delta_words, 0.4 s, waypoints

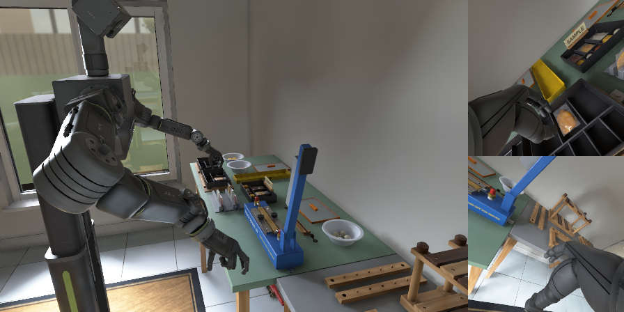R -29 510 626, 0 100 0, 100 0 -10, 74, tips 13 -4 105, 20 83 106, 6 83 105, -9 34 55, -18 33 50. L -107 562 1500, 0 100 0, -97 0 -25, 22, tips 12 -22 104, 20 -56 105, 5 -57 105, -8 -34 55, -18 -33 50. Base. Camera 652, -1 32 95, 100 2 0

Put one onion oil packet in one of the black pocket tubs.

R right 0 close 1t500500500i500500500m500500500r500500499l500500500 L right 20 down 53 near 2 tipaway 1 tipright 2 close 1t500500500i500500500m500500500r500500500l500500500 B500500500
